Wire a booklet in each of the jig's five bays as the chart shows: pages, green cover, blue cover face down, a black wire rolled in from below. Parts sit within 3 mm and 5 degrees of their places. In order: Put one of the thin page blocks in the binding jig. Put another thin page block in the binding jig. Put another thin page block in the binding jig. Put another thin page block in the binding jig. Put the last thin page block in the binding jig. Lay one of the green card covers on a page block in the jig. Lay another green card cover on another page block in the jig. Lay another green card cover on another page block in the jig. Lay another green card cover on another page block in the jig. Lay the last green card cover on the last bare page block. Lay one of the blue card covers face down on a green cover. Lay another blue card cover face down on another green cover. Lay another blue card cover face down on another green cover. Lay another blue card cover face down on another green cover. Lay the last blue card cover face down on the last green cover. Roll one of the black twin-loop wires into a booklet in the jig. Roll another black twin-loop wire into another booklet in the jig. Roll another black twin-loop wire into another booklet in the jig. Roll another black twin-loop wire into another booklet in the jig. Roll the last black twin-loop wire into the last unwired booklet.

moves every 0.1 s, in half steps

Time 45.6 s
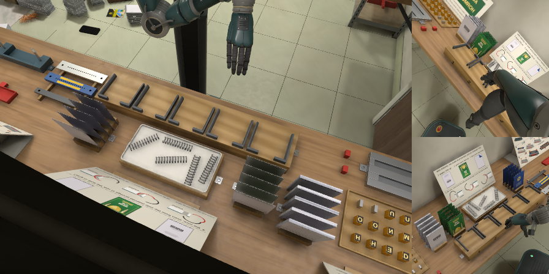C560 R528657410500600500494500400096t515488623i521606624m504606625r487607622l472604602e458649448

hold
R500494500
R500482500e500482500
R501470503e499468502
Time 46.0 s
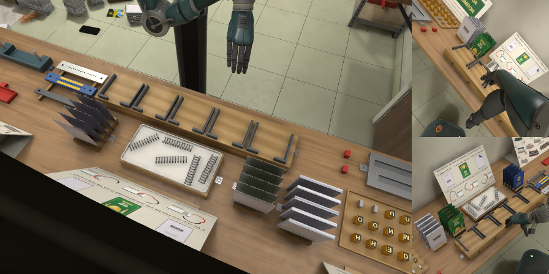C560 R528655410500600500494500400096t515488623i521606624m504606625r487607622l472604602e458647448

R501470503e497466501
R499484502e498480499
R500494500
hold
hold
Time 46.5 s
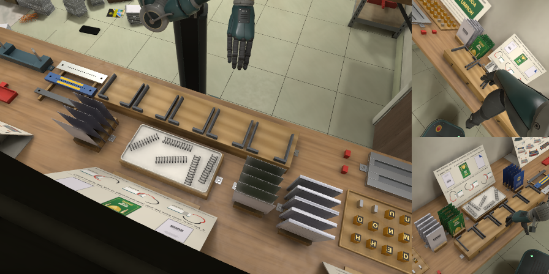C560 R528651410500600500494500400096t515488623i521606624m504606625r487607622l472604602e458643448

hold
hold
B500504499
B501510496
B502517494
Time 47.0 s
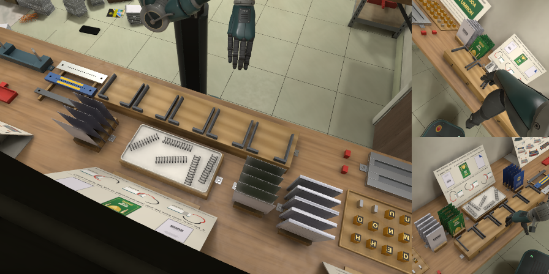C560 R528651410500600500494500400096t515488623i521606624m504606625r487607622l472604602e460643448

B502523492
B502529490
B503535487
B504540485
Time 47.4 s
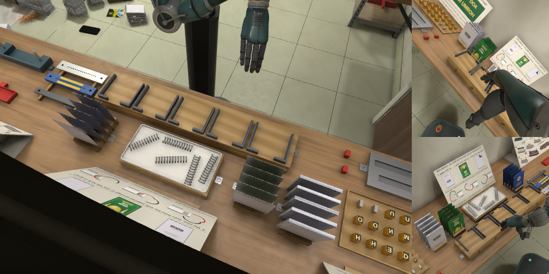C560 R539651407500600500490500400096t515488623i521606624m504606625r487607622l472604602e471643447

B504545484
B505549482
B505553481
B506556480
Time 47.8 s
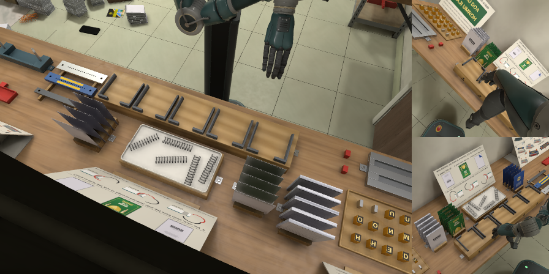C560 R556651400500600500485500401096t515488623i521606624m504606625r487607622l472604602e490643444

B506559479
B506561478
B506562477
B506563477
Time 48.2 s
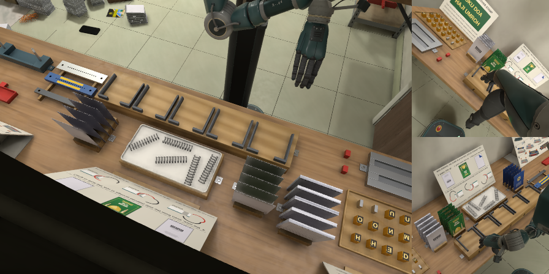C560 R575651392500600500479500402096t515488623i521606624m504606625r487607622l472604602e515643439

B506563477
B506562477
B506561478
B506559479
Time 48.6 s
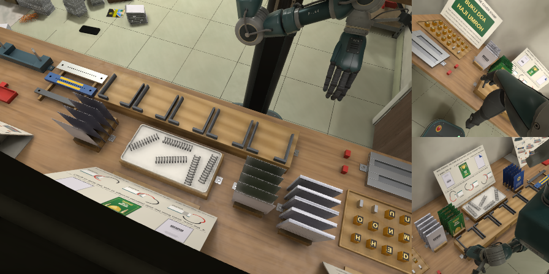C560 R599651380500600500472500404096t515488623i521606624m504606625r487607622l472604602e539643432

B506556480
B505552481
B505549482
B504544484
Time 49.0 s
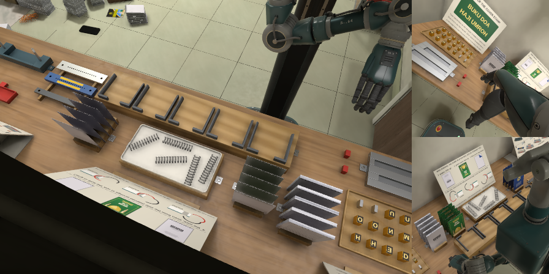C560 R616651369500600500466500406096t515488623i521606624m504606625r487607622l472604602e560643425

B504539485
B503534487
B503529490
B502523492
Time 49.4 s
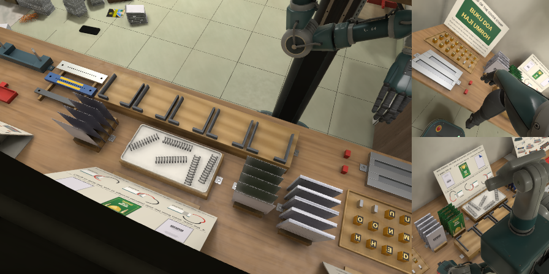C560 R628651361500600500463500407096t515488623i521606624m504606625r487607622l472604602e573643419

B501516494
B500509496
hold
hold
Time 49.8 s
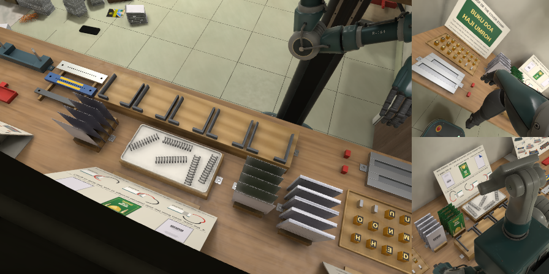C560 R631651359500600501461500408096t515488623i521606624m504606625r487607622l472604602e577643418

hold
hold
hold
hold
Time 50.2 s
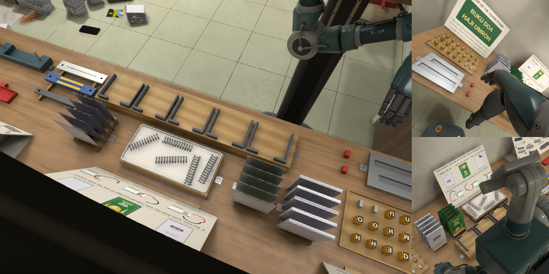C560 R630651359500600500461500408096t515488623i521606624m504606625r487607622l472604602e577643418

B495499500
B484498501
B469497502
B458496502
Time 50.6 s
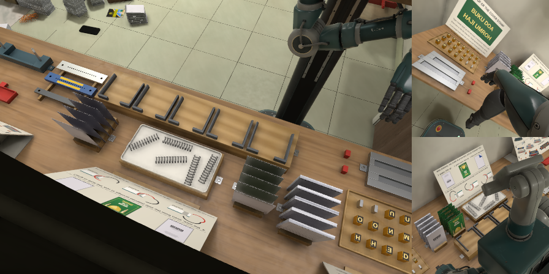C560 R632651364500600501462501408096t515488623i521606624m504606625r487607622l472604602e579643424

B454495502
B459495502
B471496502
B487498501
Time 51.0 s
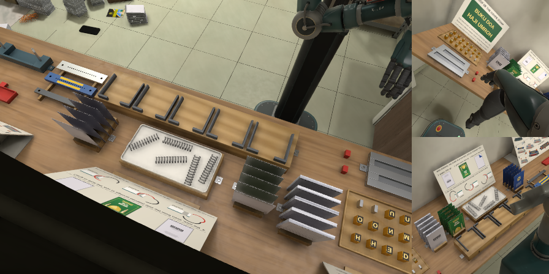C560 R638650384500600500462500407096t515488623i521606624m504606625r487607622l472604602e584643441

hold
hold
hold
hold
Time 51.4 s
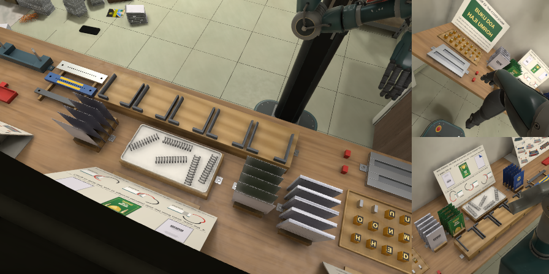C560 R637651382500600501462500407096t515488623i521606624m504606625r487607622l472604602e584643441

hold
hold
hold
hold
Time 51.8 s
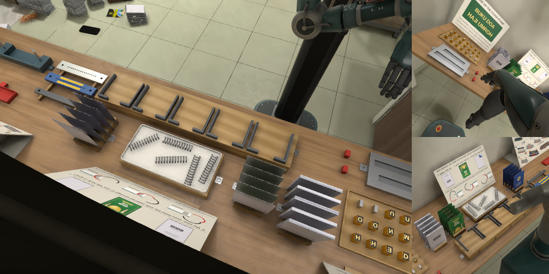C560 R638651383500600500462500407096t515488623i521606624m504606625r487607622l472604602e584643441

R494488495500494500500t500501501i500499501m500498500r500498500l500499501e487498481
R485474486500486500500t500507501i500493501m500493500r500493500l500495503e473496463
R463464462500480500500t500511501i500488501m500488500r500488500l500492504e448488437
R443462439500476500500t500515501i500486501m500488500r500488500l501492504e418478412
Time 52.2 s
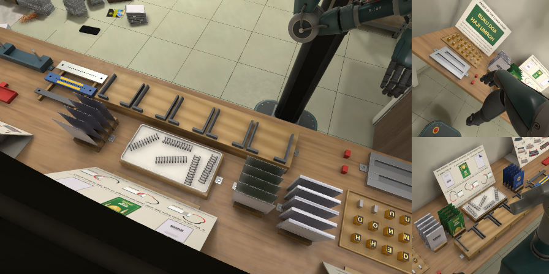C560 R635647381500600500469500405094t515492624i521601625m504602625r488602622l472601604e578641433

R427472421500476500500t500513500i500488500m500488500r500488500l501492504e392464402
R419486410502480501500t500512500i500489500m500488500r500488500l500493503e392462424
R415496404502486501500t500513500i500490500m500488500r500488500l500491502e412468458
R417502405500492500500t500514500i500489500m500488500r500488500l500488501e428476479
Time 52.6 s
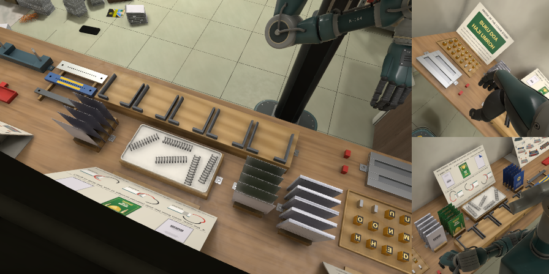C560 R616642359500600501485501401058t515510624i521583626m504584625r488584622l472590609e556634417

R418506408500496500500t500511500i500488500m500488500r500488500l500488500e441478485
R419510406t500509500i500488500m500488500r500488500l500489500e448476484
R418514403500502500500t500509500i500487500m500488500r500488500l500488500
R418516403500506500500t500509500i500494500m500489500r500489500l500488500
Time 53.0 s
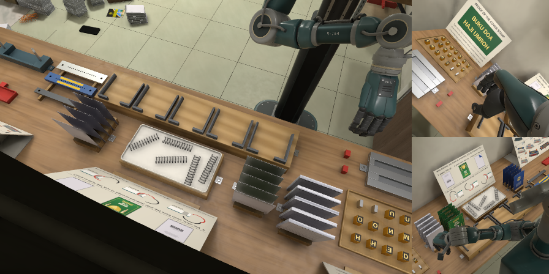C560 R598644338500600502487502401031t515523624i521568626m504569625r488569622l472574609e545629413

R420520404500512500500t500509500i500493500m500495500r500494500l500490500
R423524406500518500500t500503500m500496500r500496500l500495500
R430530409500522500500t500501500i500498500m500499500l500497500
R440534416500526500500t501508497i500494498m500496499l500499500e508474464
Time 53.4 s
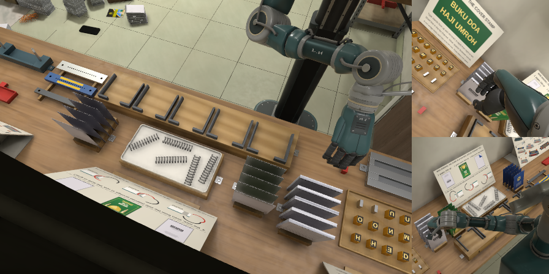C560 R580649318501600503475503403017t515530625i521562626m504562626r488562622l472564609e543624408

R459530438499524502500t500502500i500499500m500499500
R478522463499516502500t500506498i500496499m500498499
R493512486499508502500t501511497i500494498m500497499
Rt500498501i500502500m500501500
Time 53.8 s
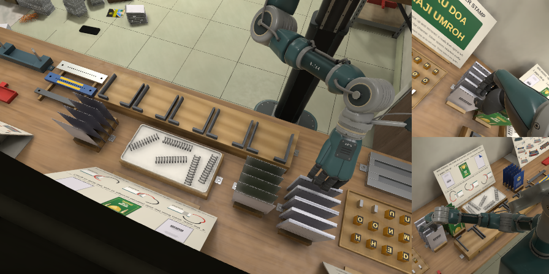C560 R573654308502600504463504407006t516538622i521557624m504560625r488562622l472564609e545621403

Ri500504501
Rm500502501
hold
hold
R505500503
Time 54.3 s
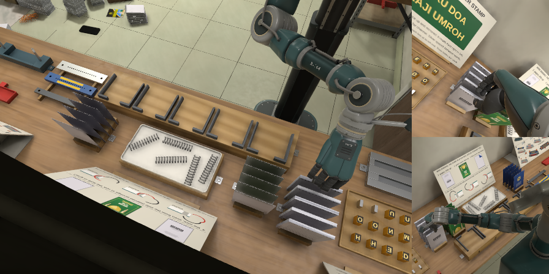C560 R573654308501600503463503407014t515533624i521561625m504561625r488562622l472564609e545621403

hold
hold
hold
R503506499
R501514498500502500500
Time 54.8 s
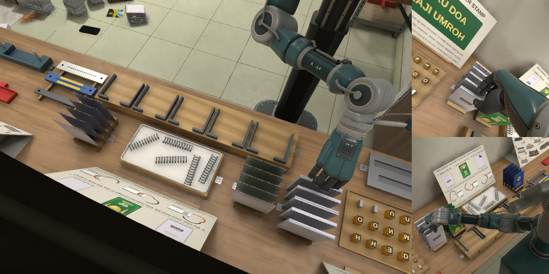C560 R574654308501600503463503407014t515532624i521561625m504561625r488562622l472564609e546621403

R499524497
R497532496499502497500
R501532503
R505526509
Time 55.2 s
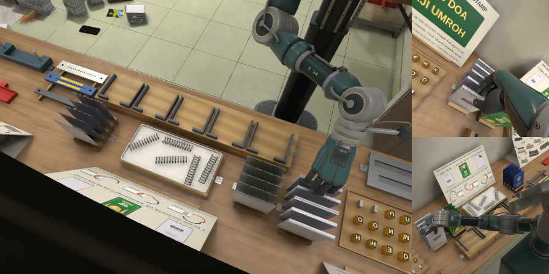C560 R573660307503600503462504408014t515532624i521561625m504561625r488562622l472564609e547622404

R506518512
R505512509
Rm500501500
hold
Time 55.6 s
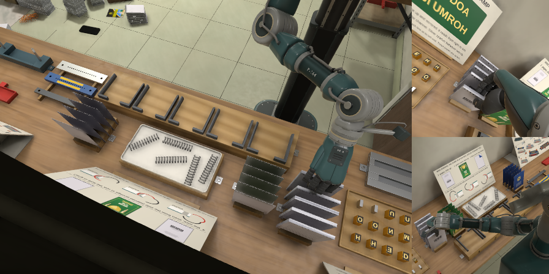C560 R574663309503600503462504408014t515532624i521561625m504561625r488562622l472564609e547624406

Rt500504500i500497500m500498500r500497500l500497500
Rt500506500i500495500m500496500r500494500l500495500
Ri500495500m500496500l500494500
Rt500505500i500495500m500495500r500494500l500494500
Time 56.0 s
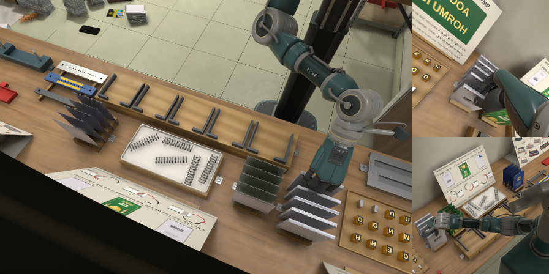C560 R574663309503600503462504408006t515536625i521557626m504558625r487557622l472559609e547624406

Rt500500499i500498500m500495500r500499500l500494500
Rt500503499m500500499r500498499
Rt502520492i499491496m500497498r500496498
Rt504536483i499483492m500493496r501495498l501499500
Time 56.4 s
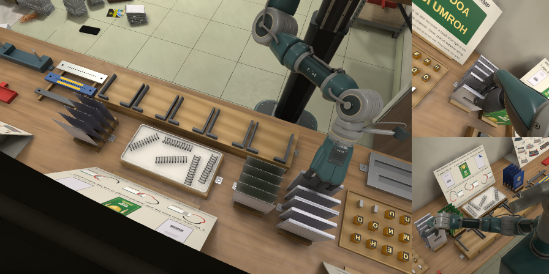C560 R574663309503600503462504408006t515535625i521556626m504556625r487555622l472554609e547624406

Rt506544473i498477488m501489494r501494497
Rt506543474l501497499
Ri497477488
hold
hold
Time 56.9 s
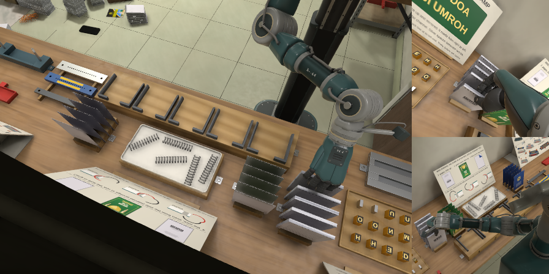C560 R574663309502600503462504408002t516539624i521555625m505555624r487555621l472553609e547624406

Rt506542475
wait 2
R501498503
hold
R502498501
hold
R502496501
R502488501
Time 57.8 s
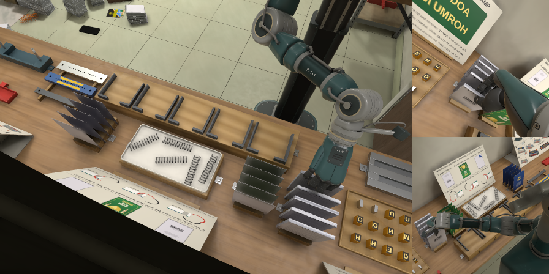C560 R574663309503600503462504407002t516539624i520555625m505555625r487555621l472553609e547624406

R501474503
R503450504
R503428508502500501500
R505418522504488500500
